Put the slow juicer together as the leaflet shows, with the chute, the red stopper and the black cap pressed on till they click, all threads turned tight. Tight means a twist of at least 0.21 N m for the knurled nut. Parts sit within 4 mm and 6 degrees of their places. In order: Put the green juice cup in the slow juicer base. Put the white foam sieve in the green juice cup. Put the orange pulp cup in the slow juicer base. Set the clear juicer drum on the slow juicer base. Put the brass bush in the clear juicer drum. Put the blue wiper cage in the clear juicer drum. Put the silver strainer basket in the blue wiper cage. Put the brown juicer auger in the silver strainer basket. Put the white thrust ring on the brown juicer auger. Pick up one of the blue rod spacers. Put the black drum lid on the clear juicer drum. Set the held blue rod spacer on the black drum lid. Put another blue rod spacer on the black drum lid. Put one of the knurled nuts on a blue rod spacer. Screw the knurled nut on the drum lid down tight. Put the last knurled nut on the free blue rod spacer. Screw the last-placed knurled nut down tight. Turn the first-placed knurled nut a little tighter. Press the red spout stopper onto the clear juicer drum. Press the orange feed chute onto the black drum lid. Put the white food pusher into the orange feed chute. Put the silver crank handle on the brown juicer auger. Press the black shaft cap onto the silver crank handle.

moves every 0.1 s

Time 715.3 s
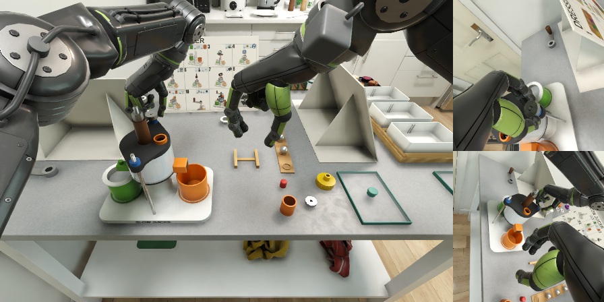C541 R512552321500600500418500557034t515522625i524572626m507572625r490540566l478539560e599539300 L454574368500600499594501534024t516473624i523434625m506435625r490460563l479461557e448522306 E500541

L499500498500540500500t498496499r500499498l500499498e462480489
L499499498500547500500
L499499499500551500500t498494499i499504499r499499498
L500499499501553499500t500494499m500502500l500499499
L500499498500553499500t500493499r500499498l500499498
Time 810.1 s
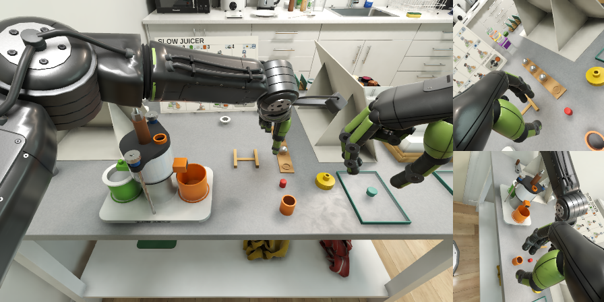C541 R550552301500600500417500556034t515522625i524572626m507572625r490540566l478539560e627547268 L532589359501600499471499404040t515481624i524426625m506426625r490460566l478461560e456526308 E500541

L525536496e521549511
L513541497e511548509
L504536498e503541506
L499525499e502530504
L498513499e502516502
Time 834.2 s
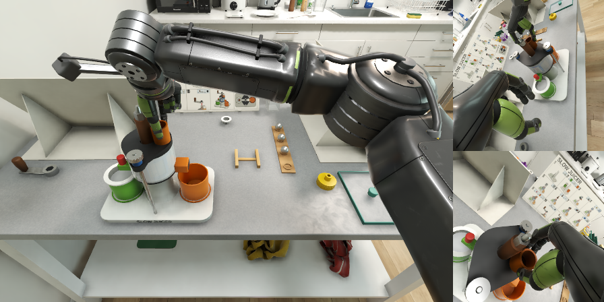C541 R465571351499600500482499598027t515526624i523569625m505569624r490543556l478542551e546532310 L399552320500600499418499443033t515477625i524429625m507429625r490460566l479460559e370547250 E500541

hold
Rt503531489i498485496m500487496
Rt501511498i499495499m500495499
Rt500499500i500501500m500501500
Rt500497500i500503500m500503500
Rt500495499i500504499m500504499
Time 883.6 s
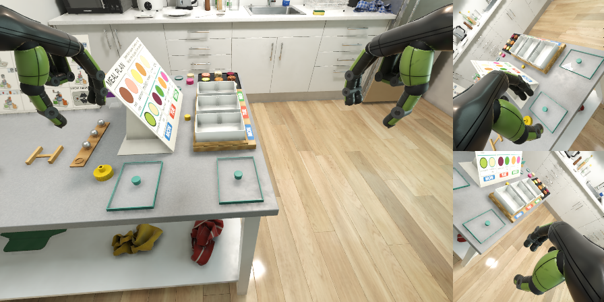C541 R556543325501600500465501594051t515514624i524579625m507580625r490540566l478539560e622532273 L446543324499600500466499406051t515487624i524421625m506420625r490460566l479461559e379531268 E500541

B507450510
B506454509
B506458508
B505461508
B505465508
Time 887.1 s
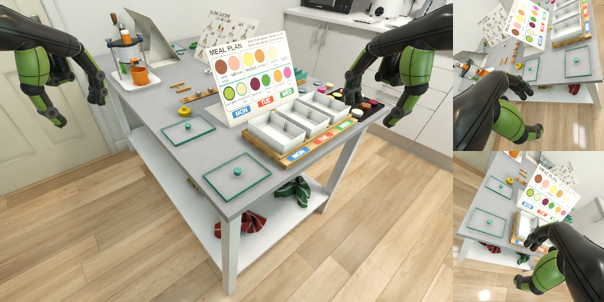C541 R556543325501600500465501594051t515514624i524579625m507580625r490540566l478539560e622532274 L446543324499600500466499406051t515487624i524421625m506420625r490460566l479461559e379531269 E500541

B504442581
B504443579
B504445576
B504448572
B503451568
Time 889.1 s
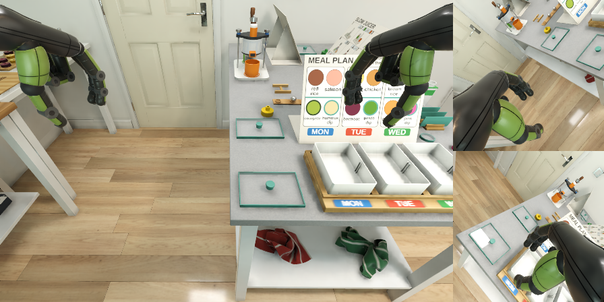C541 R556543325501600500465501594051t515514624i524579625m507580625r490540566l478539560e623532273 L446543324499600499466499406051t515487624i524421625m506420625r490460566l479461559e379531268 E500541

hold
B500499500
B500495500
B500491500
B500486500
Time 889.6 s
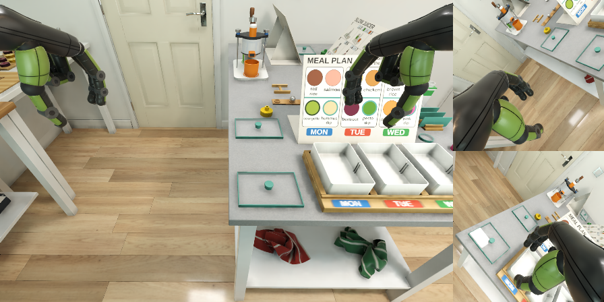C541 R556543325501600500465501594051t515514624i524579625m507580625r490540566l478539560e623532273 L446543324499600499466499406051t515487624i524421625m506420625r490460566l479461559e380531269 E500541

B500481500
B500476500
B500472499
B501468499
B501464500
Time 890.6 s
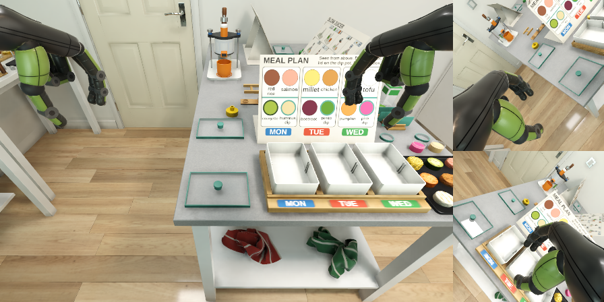C541 R556543325501600500465501594051t515514624i524579625m507580625r490540566l478539560e623532273 L446543324499600499466499406051t515487624i524421625m506420625r490460566l479461559e380531269 E500541

B501443500
B501440500
B501438500
B500436499
B500434499
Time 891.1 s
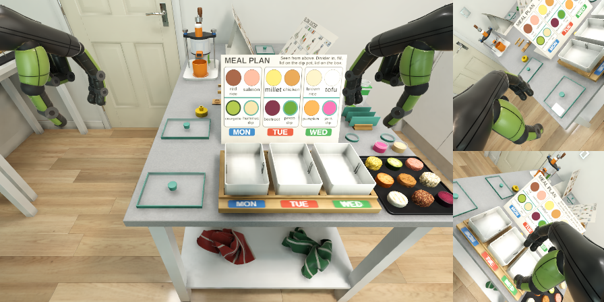C541 R556543325501600499465501594051t515514624i524579625m507580625r490540566l478539560e623532273 L446543324499600499466499406051t515487624i524421625m506420625r490460566l479461559e379531268 E500541

B500432499
B501431499
B501430499
B501430500
B500430500
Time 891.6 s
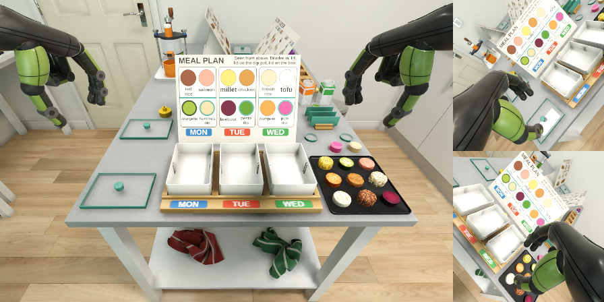C541 R556543325501600500465501594051t515514624i524579625m507580625r490540566l478539560e623532273 L446543324499600499466499406051t515487624i524421625m506420625r490460566l479461559e379531268 E500541

B500429499
B500429499
B501430499
B501432499
B501433500
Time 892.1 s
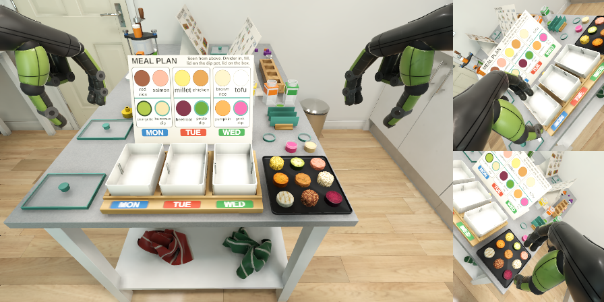C541 R556543325501600500465501594051t515514624i524579625m507580625r490540566l478539560e622532273 L446543324498600499466499406051t515487624i524421625m506420625r490460566l479461559e379531269 E500541

B500434500
B500436499
B500439499
B501441500
B501443500
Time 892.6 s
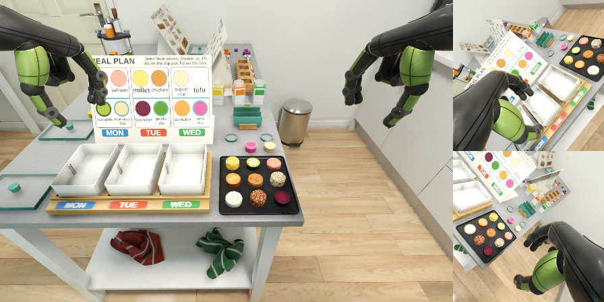C541 R556543325501600500465501594051t515514624i524579625m507580625r490540566l478539560e622532273 L446543324498600499466499406051t515487624i524421625m506420625r490460566l479461559e379531269 E500541

B500446499
B500450499
B500454499
B501457500
B501460500
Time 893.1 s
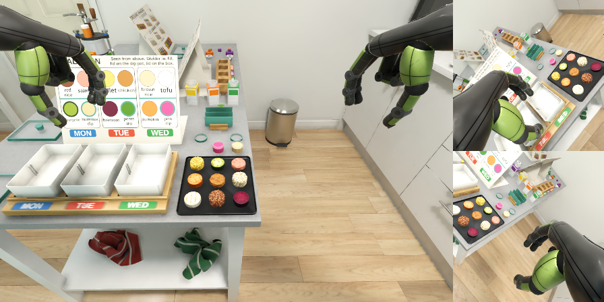C541 R556543325501600500465501594051t515514624i524579625m507580625r490540566l478539560e622532273 L446543324498600499466499406051t515487624i524421625m506420625r490460566l479461559e379531269 E500541

B500464500
B500469499
B500474500
B500478500
B500482500
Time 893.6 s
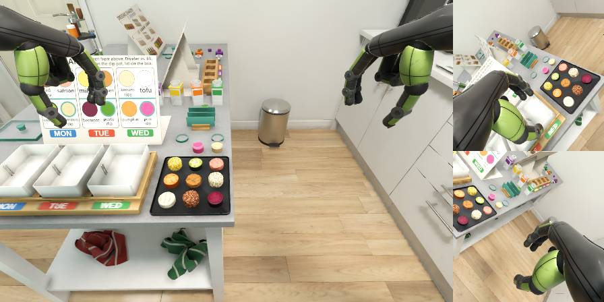C541 R555543325501600500465501594051t515514624i524579625m507580625r490540566l478539560e622532273 L445543324498600499466499406051t515487624i524421625m506420625r490460566l479461559e378531268 E500541

B500487500
B500492500
B500496500
B500497502
B500494508
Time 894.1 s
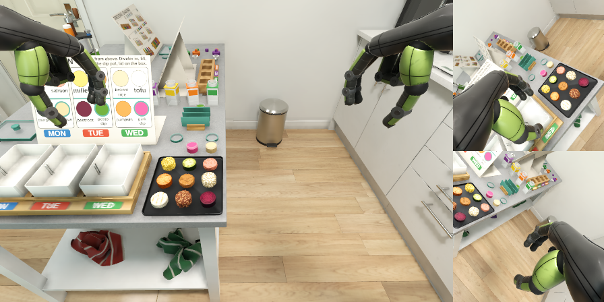C541 R556543325501600500465501594051t515514624i524579625m507580625r490540566l478539560e623532273 L446543324499600499466499406051t515487624i524421625m506420625r490460566l479461559e379531268 E500541

B500489515
B500484522
B501479528
B501474535
B501470542
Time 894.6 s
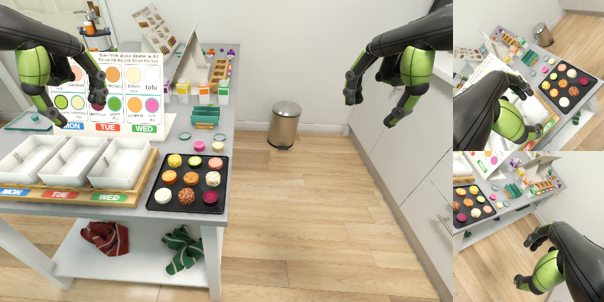C541 R556543325501600500465501594051t515514624i524579625m507580625r490540566l478539560e623533273 L446543324499600499466499406051t515487624i524421625m506420625r490460566l479461559e380531269 E500541

B501466547
B502462553
B503458558
B503454563
B503451567
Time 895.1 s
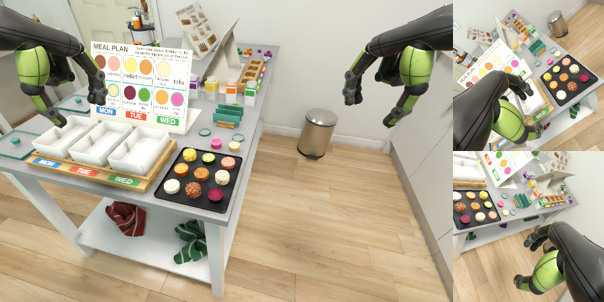C541 R556543325501600500465501594051t515514624i524579625m507580625r490540566l478539560e623532273 L446543324499600499466499406051t515487624i524421625m506420625r490460566l479461559e380531269 E500541

B503448571
B503446575
B504443578
B505441580
B505440582
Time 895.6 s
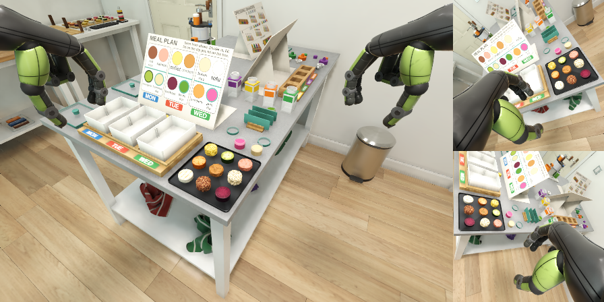C541 R556543325501600500465501594051t515514624i524579625m507580625r490540566l478539560e623532274 L446543324499600500466499406051t515487624i524421625m506420625r490460566l479461559e379531269 E500541

B505440584
B505439585
B505439584
B504439584
B504439583
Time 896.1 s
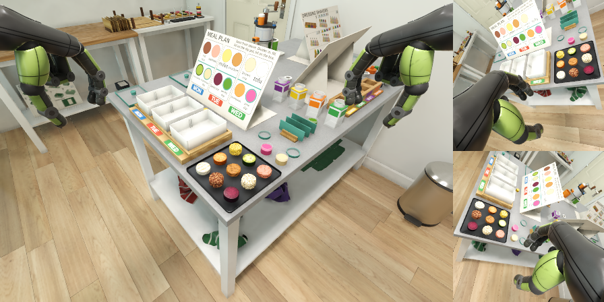C541 R556543325501600500465501594051t515514624i524579625m507580625r490540566l478539560e624532277 L446543324499600500466499406051t515487624i524421625m506420625r490460566l479461559e381531265 E500541

B504440582
B505442580
B504444578
B504446575
B504448571
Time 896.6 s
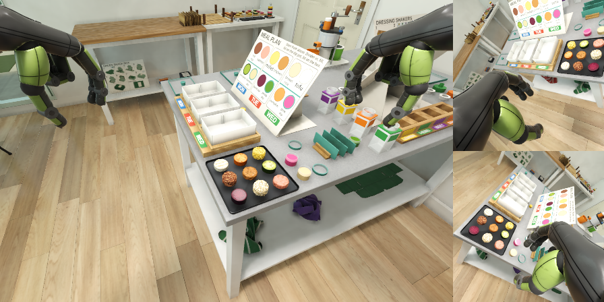C541 R556543325501600500465501594051t515514624i524579625m507580625r490540566l478539560e622532273 L446543324499600499466499406051t515487624i524421625m506420625r490460566l479461559e379531269 E500541

B503451566
B502455562
B502459558
B502462552
B502466546
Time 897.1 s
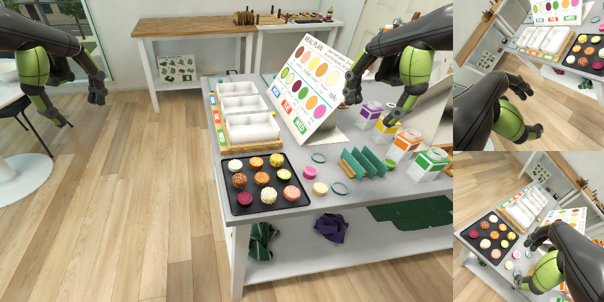C541 R556543325501600500465501594051t515514624i524579625m507580625r490540566l478539560e622532273 L446543324498600499466499406051t515487624i524421625m506420625r490460566l479461559e379531269 E500541

B501470541
B501475535
B500480528
B500485521
B500489514
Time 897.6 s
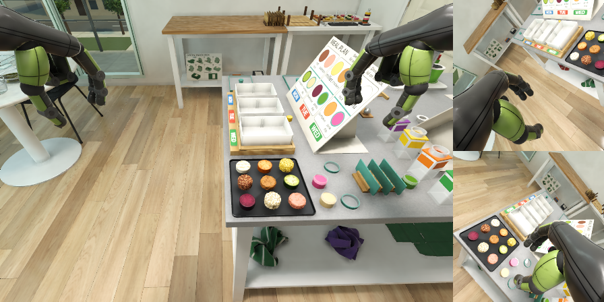C541 R555543325501600499465501594051t515514624i524579625m507580625r490540566l478539560e622532273 L446543324498600499466499406051t515487624i524421625m506420625r490460566l479461559e378531268 E500541

B500494508
B501497502
B502494497
B503486493
B505477491
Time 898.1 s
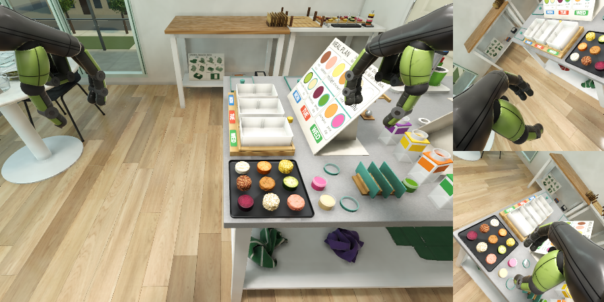C541 R556542325502600500465501594051t515514624i524579625m507580625r490540566l478539560e624532273 L446543324499600499466499406051t515487624i524421625m506420625r490460566l479461559e381531269 E500541

B507470488
B509463485
B510456482
B512451480
B513446478
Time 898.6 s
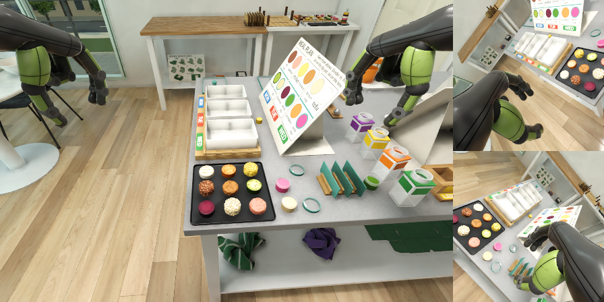C541 R556543325501600500465501594051t515514624i524579625m507580625r490540566l478539560e623533273 L446543324499600499466499406051t515487624i524421625m506420625r490460566l479461559e380531269 E500541

B513442477
B513438475
B514435474
B515433473
B515433473
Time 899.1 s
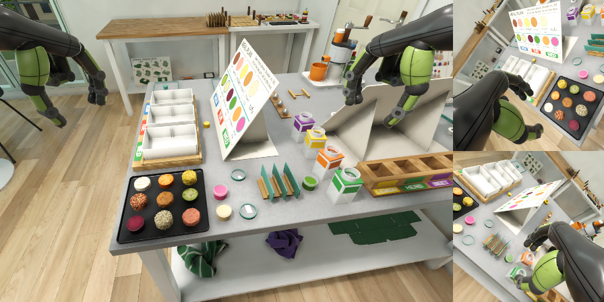C541 R556543325501600500465501594051t515514624i524579625m507580625r490540566l478539560e623532273 L446543324499600499466499406051t515487624i524421625m506420625r490460566l479461559e379531268 E500541

B515433473
B515434473
B514437474
B514440476
B513443477
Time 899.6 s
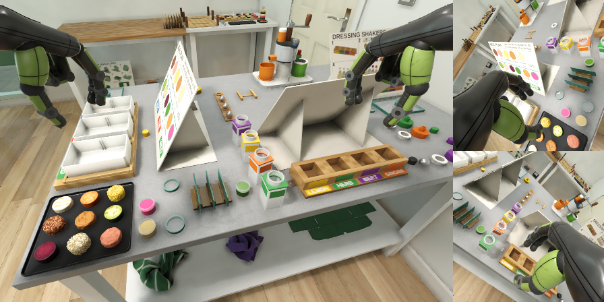C541 R556543325501600499465501594051t515514624i524579625m507580625r490540566l478539560e622532273 L446543323498600499466499406051t515487624i524421625m506420625r490460566l479461559e379531268 E500541

B512447479
B511453481
B510459483
B508465485
B506472489
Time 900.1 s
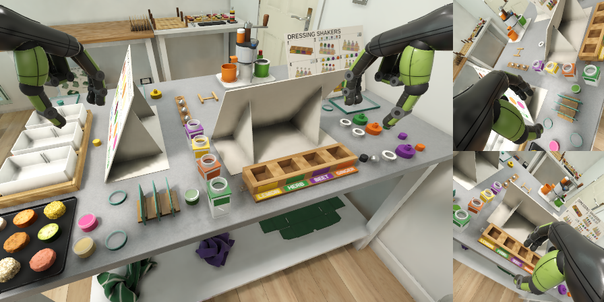C541 R555543325501600499465501594051t515514624i524579625m507580625r490540566l478539560e622532273 L445543323498600499466499406051t515487624i524421625m506420625r490460566l479461559e378531268 E500541

B505480492
B503487495
hold
hold
hold
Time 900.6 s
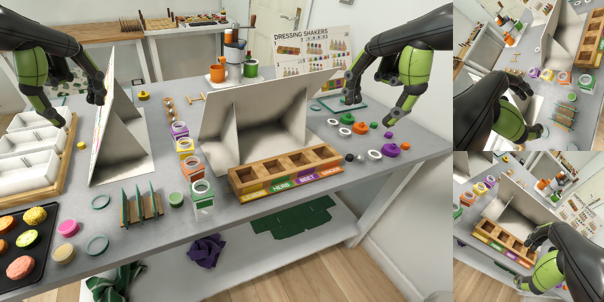C541 R555543325501600500465501594051t515514624i524579625m507580625r490540566l478539560e622532273 L445543323498600499466499406051t515487624i524421625m506420625r490460566l479461559e378531268 E500541

R507507509500502500500t500505500i500495500m500495500 B500500500
R518517521500505501500
R525525529500507501500t500505500i500495500m500495500
R528528533500508500500i500499500m500499500l501500500
R528529535500509500500t500509499i500497500m500496499r500500498l501500498
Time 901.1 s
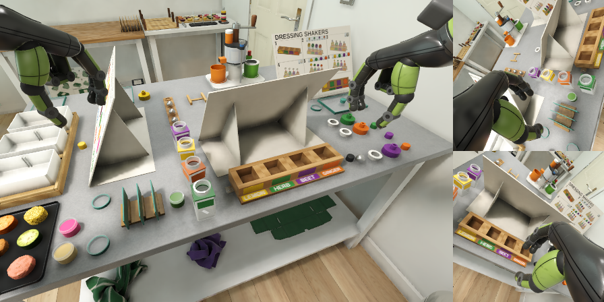C541 R565553337501600499474501596040t515519624i524574625m506574625r490540566l478539560e624538272 L446543324498600499466499406051t515487624i524421625m506420625r490460566l479461559e379531268 E500541

R527529535501509501500t500503500i500499500m500498500r501500500l501500500
R528529535501509501500t501509498i500495499m500494498r500500498l500500498
R528529535501509500500t500497500i500501500m500501500r500500501l500500501
R528529536501509500500e498506505
R528529536501509500500
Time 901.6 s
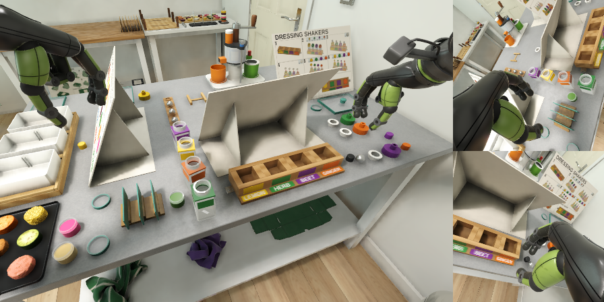C541 R580569356500600499490501599034t515523624i524573625m507572625r490540566l479539559e625544274 L446543324499600499466499406051t515487624i524421625m506420625r490460566l479461559e379531268 E500541

R528528536501509501500
R527529536501509501500
R527529536501509500500
R527529535501509500500
R527531534501509500500
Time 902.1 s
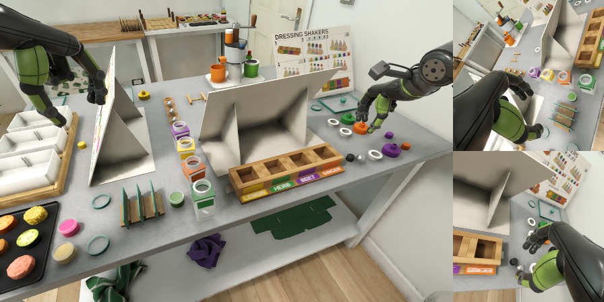C541 R594584374499600499505501600037t515521624i524574625m507573625r490540566l479539560e620549281 L446543324499600499466499406051t515487624i524421625m506420625r490460566l479461559e379531268 E500541

R524534531501508500500
R516540522501506500500
R508544512e493516509
R502539504501501500500e497512503
R500528500
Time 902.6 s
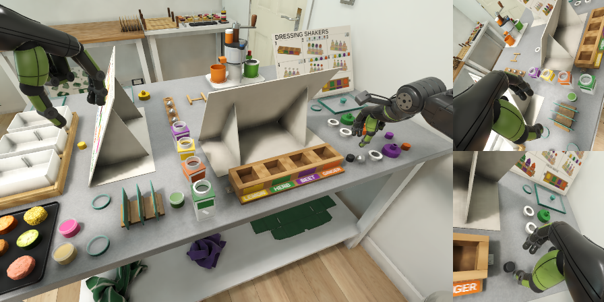C541 R604606386498600499515502599037t515521624i524574625m507573625r490540566l479539560e616557287 L446543323498600499466499406051t515487624i524421625m506420625r490460566l479461559e379531268 E500541

R499514499
hold
hold
hold
hold
R500509500
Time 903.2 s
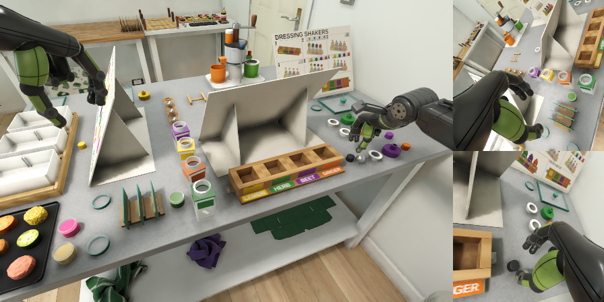C541 R603612386498600499515501599037t515521624i524574625m507573625r490540566l479539560e616558287 L446543323499600499466499406051t515487624i524421625m506420625r490460566l479461559e379531268 E500541

R501519500
R500523500
R500520499
R500518499
R500516499
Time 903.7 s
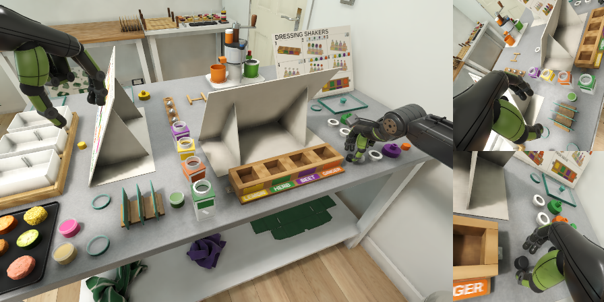C541 R604623386498600499515501599037t515521624i524574625m507573625r490540566l479539560e614563288 L446543323499600499466499406051t515487624i524421625m506420625r490460566l479461559e379531268 E500541

R500509499
hold
hold
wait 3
Rt500504500i500496500m500496500
hold
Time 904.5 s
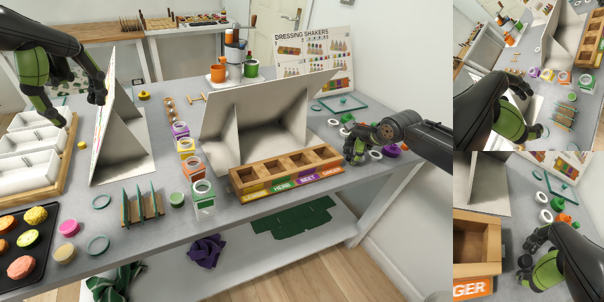C541 R604626386498600499515501599036t515522624i524573625m506572625r490540566l479539560e614564288 L446543323499600499466499406051t515487624i524421625m506420625r490460566l479461559e379531268 E500541

Ri500496500m500496500
Rt500503500i500496500m500496500
Rt500503500i500496500m500496500
Ri500496500m500496500
Rt500503500i500496500m500496500
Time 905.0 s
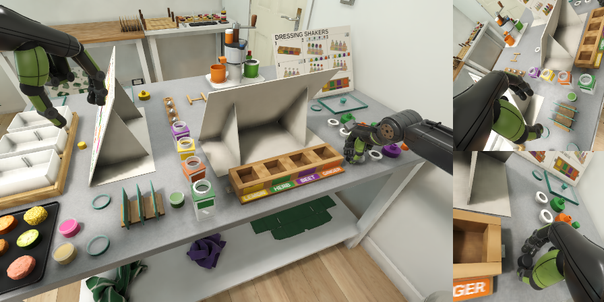C541 R604626386498600499515501599023t515527624i523566625m506565625r490540566l479539560e614564288 L446543323499600499466499406051t515487624i524421625m506420625r490460566l479461559e379531268 E500541

Rt500503500i500496500m500496500
Rt500503500i500496500m500496500
Rt500498500i500496500m500501500
Ri500495500
Rt500503500i500500499m500498500
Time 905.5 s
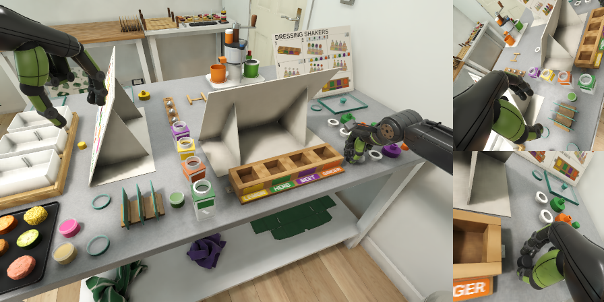C541 R604626386498600500515501599021t515526624i524560626m507564625r490540566l479539560e614564288 L446543323499600499466499406051t515487624i524421625m506420625r490460566l479461559e379531268 E500541

Rt500508499i500499499m500496499r500500498l500500498
Rt500507499i500500499r500500497
Rt500504499i499498500r500500497l501500497
Rr500500497
Rt500505499r500501498l501501498
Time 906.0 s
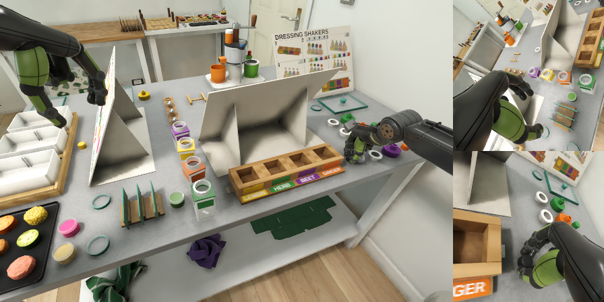C541 R604626386498600499515501599018t515528624i523561625m507562625r490540563l479539557e614564288 L446543323499600499466499406051t515487624i524421625m506420625r490460566l479461559e379531268 E500541

Rr500501498
Rr500501498l500501498
R499491499i500497499
R499477499m500497499
R499462499r500501499
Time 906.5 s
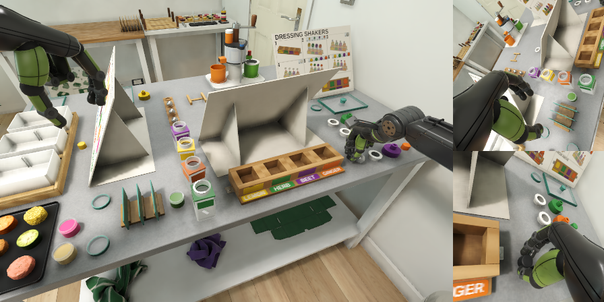C541 R604622386498600500515501599018t515528624i523560625m507562625r490541560l479540554e615563288 L446543323499600499466499406051t515487624i524421625m506420625r490460566l479461559e379531268 E500541

R499452498t500506499l500500499e503481499
R497447496e503478499
R493447492500498500500e504479497
R488450485500496500500e506483494
R483454479500494500500e508484490
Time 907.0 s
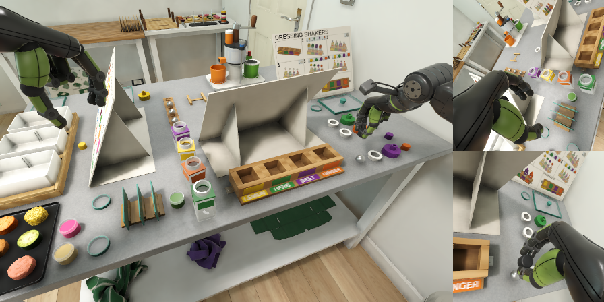C541 R601595383498600500513500599018t515529625i524560625m507562625r490542559l479540553e618553285 L446543323499600499466499406051t515487624i524421625m506420625r490460566l479461559e379531268 E500541

R477461472499493500500t501506498e509487487
R473464468499492500500t501507498m499496499r499500499e509487486
R472467467499491500500l500501499
R471468466500490501500r500500498
R471469466500490501500
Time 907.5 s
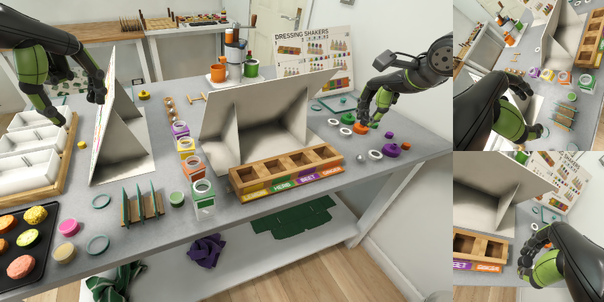C541 R587575367498600500497500600017t515529624i524560625m506562625r490542558l478541553e623546277 L446542323499600499466499406051t515487624i524421625m506420625r490460566l479461559e379531268 E500541

R471468466499491500500
R471468466499491500500
R471468466499491501500
R471467466499491501500
R471467466499491500500
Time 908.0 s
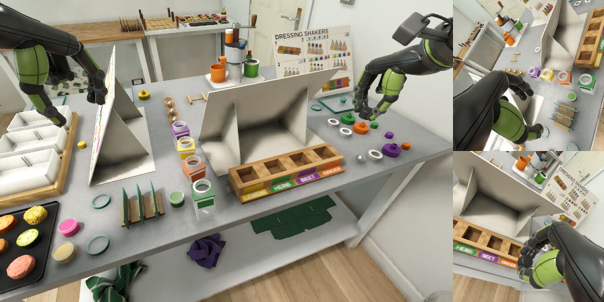C541 R572558349498600499481500598017t515529624i524560625m506562625r490542557l478541552e624541274 L446542324499600499466499406051t515487624i524421625m506420625r490460566l479461559e379531268 E500541

R471469467499490500500
R471470468500491500500e496484501
R475473472500492501500
R481479477499494500500
R489487485499496500500
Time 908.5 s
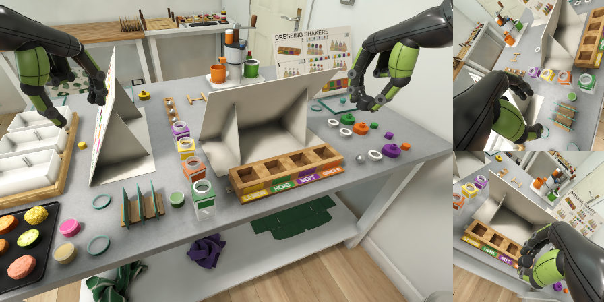C541 R558544334498600499466500594017t515529624i524560625m506562625r490542557l478541552e622534275 L446543324499600499466499406051t515487624i524421625m506420625r490460566l479461559e379531269 E500541

R495493493
hold
hold
hold
hold
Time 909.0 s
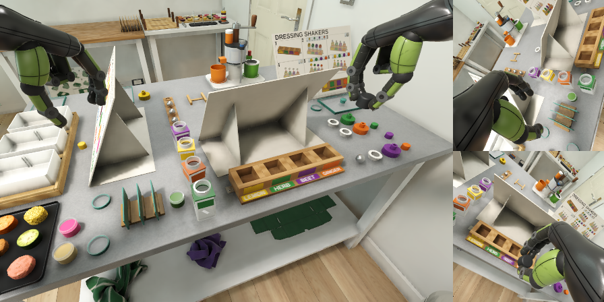C541 R557543333498600499465501594017t515529624i524560625m506562625r490542557l478541552e621533275 L446543324499600499466499406051t515487624i524421625m506420625r490460566l479461559e379531268 E500541

B500501501
R500499499t499507498 B498506503
B496514506
B494523509
B493530512
